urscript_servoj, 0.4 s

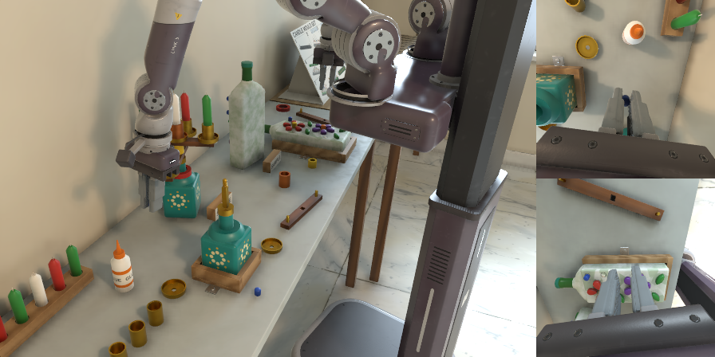R joints 13 28 30 106 2 16 -129, 392 -263 175, 1 0 -100, -91 -41 -1, 19. L joints 53 53 -2 108 -1 13 -134, 319 528 152, 7 9 -99, 99 12 8, 12. Torso joints 808. Base. Camera -341 1036 659, 52 -70 -49, -80 -60 2
servoj([0.2269, 0.4813, 0.5194, 1.8506, 0.0300, 0.2775, -2.2445]) # right
rq_move(203) # right
servoj([0.9167, 0.9337, -0.0313, 1.8872, -0.0225, 0.2352, -2.3400]) # left
rq_move(222) # left
set_torso([0.808])
set_base([0.000, 0.000, 0.0000])

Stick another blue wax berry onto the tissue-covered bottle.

servoj([0.3880, 0.4797, 0.5069, 1.8400, 0.0104, 0.3102, -2.2256]) # right
rq_move(205) # right
servoj([0.8613, 0.7483, 0.0791, 2.1932, -0.0147, 0.0815, -2.2105]) # left
rq_move(233) # left
set_base([0.000, 0.000, 0.0001])
